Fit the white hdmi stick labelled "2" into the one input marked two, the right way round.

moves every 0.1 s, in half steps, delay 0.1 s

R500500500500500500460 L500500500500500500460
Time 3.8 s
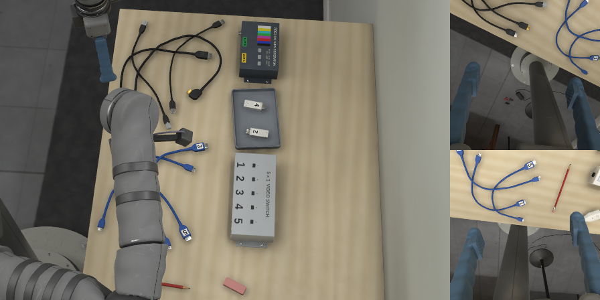C563 R469843404500600500524500403124e473796323 L444841477499600500525500403124e408802547

R502500500500500500460 L508504498500500498460
R502500502502502502460 L518510499500502496460
R506500504504504506500 L542524496500504492460
R508498508505506510460 L568540494501508488460
R513498513509508517460 L591554491501510486460
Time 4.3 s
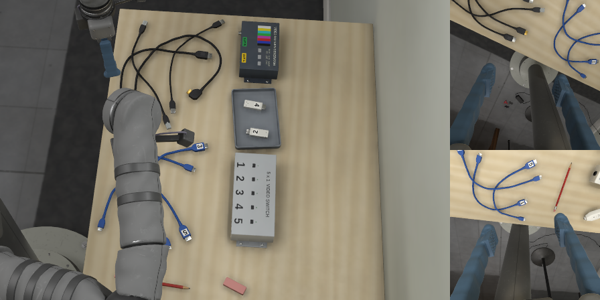C563 R469843405498600501523502403079e473796323 L449844476502600500524500403080e409803547

R515498517511510521468 L605560490501512482465
R517498517513514523500 L611564490501512480500
R517496517513514523500 L613564489501512478500e533546480
R519496519513514523500 L615566491501512478500
R519496519513514523500 L615564489499512478500
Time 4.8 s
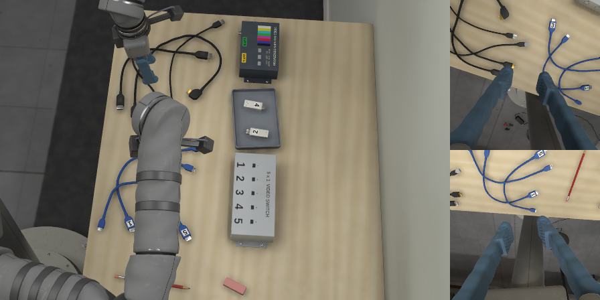C563 R473843408483598510513512402036e474801322 L471857474514599500515498401036e416809543

R519496521513514523500 L615564489499514478500
R519496519515514523500 L613566489499514478500
R519496519515514525500 L613566489501512476500
R521496519515514525500 L615564491501512476500e528534474
R521496519513514525500 L615564491501512478500e528522472
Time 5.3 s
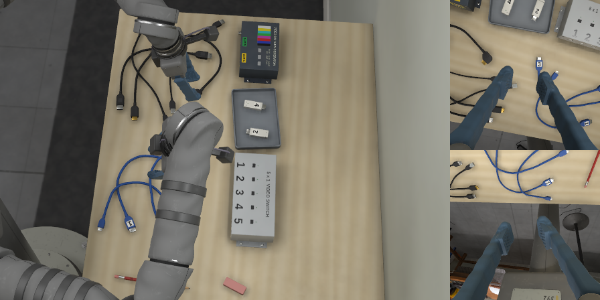C563 R477842412467592522500523403036e475808322 L496871472529596499505497400036e423819537

R519494521513514523500 L615564491501512478500e528520470
R519496519513514523500 L613564489499512478500e528528468
R519496519515514523500 L613566489499512476500e528528464
R519496519515514525500 L605572490499514476500e524538465
R519496519515514525500 L595584492501514476500e520540469
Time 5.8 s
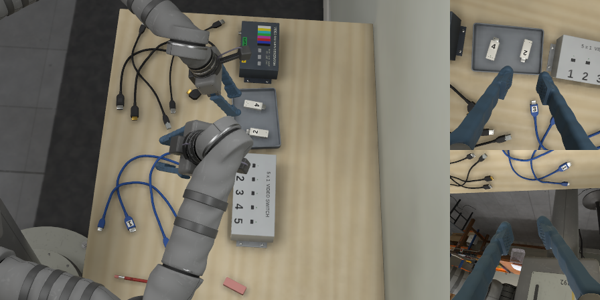C563 R481841417455582534485531406036e476814323 L520885470542591496496498400036e430824530

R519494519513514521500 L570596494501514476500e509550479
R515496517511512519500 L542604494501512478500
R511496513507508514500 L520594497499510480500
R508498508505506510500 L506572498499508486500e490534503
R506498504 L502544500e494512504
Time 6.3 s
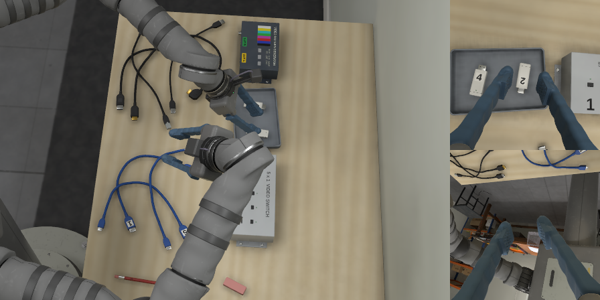C563 R484840420447572545472535410036e477820325 L532905469554584492487500401036e432834525

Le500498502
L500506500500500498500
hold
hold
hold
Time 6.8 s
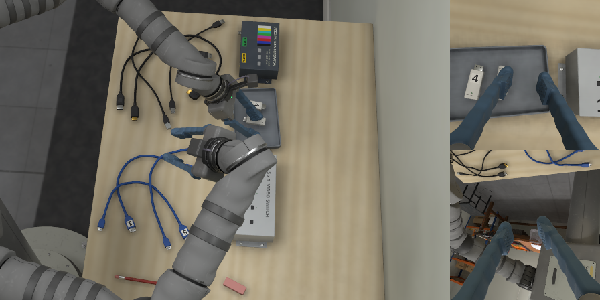C563 R485840421446571546471536411036e477821325 L532909469557582492485500401036e432836526

L498502508
L497502518
L494504534
L493504544
L494504542
L494502532
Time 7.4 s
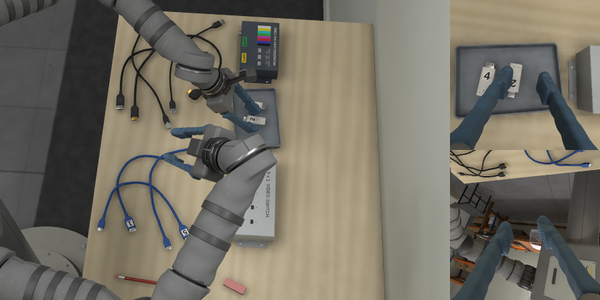C563 R485840421446571546471536411036e477821325 L531910475557582492485500401036e430836528

L497502518
hold
hold
hold
L500506500500500500493
L500514500
